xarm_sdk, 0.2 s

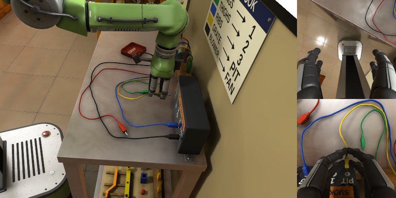R 545 -316 56, -3 1 -100, 41 91 0, 0, tips 18 -4 147, 18 6 147, -18 11 146, -18 -10 146. L 311 70 207, 0 0 -100, 0 -100 0, 126, tips 18 74 147, 18 -74 147, -18 -74 147, -18 74 147. Base. Camera 246 -793 539, 37 64 -68, 91 -41 11
right.set_servo_cartesian([544.8, -316.3, 55.6, 179.9, -1.6, 155.7])
right.set_gripper_position(0)
right.move_thumb(18.2, -3.7, 146.7)
right.move_index(18.4, 6.0, 147.2)
right.move_middle(-18.4, 11.5, 145.8)
right.move_ring(-18.4, -10.4, 146.5)
left.set_servo_cartesian([310.7, 69.6, 207.0, -180.0, 0.1, 0.0])
left.set_gripper_position(850)
left.move_thumb(18.4, 74.0, 146.6)
left.move_index(18.4, -74.1, 146.5)
left.move_middle(-18.4, -74.1, 146.5)
left.move_ring(-18.4, 74.1, 146.5)
base.move(0.0, 0.0, 0.0)

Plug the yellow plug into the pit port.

right.set_servo_cartesian([547.0, -317.3, 55.5, 179.9, -1.6, 155.7])
right.move_thumb(18.6, 25.9, 126.1)
right.move_index(18.4, -36.0, 115.3)
right.move_middle(-18.4, -28.5, 118.8)
right.move_ring(-18.4, 30.8, 117.8)
left.set_servo_cartesian([310.9, 69.7, 206.9, -180.0, 0.1, 0.0])
